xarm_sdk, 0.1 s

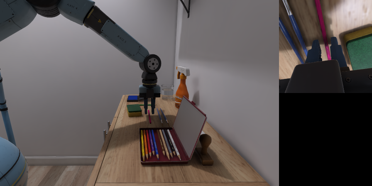R 474 721 26, 0 0 -100, -71 -71 0, 22. Camera 918 214 292, -69 68 -25, 71 71 -1
arm.set_servo_cartesian([473.6, 721.5, 26.4, -179.9, -0.2, -44.8])
arm.set_gripper_position(198)

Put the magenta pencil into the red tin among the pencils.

arm.set_servo_cartesian([473.1, 721.8, 21.1, -179.8, -0.2, -44.8])
